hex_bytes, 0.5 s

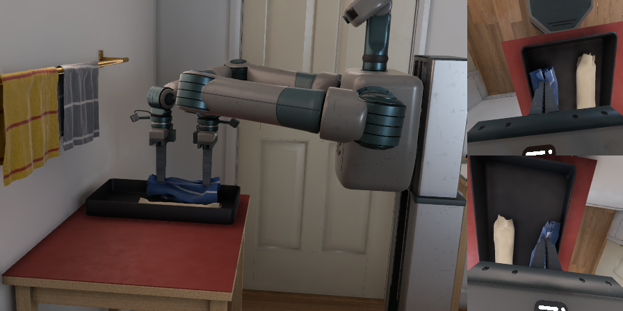R -218 464 1631, 0 100 0, 9 0 100, 4. L -70 465 1616, 0 100 0, -9 0 -100, 3. Base. Camera 539, 1 23 97, 100 -3 0

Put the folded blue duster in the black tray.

8076D0947800800800FFF800939940800800800FAB800800800
